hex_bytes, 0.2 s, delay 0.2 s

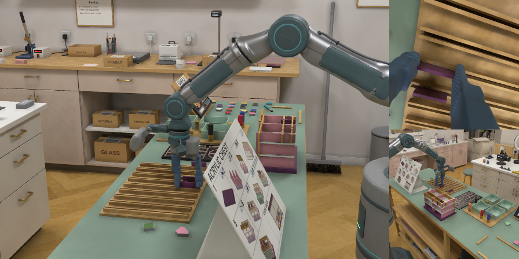R -48 630 1449, 0 100 0, -98 0 19, 51. Base. Camera 1522, 0 30 95, 100 1 0

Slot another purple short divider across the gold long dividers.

7E87F26BE8008008008B4800800800
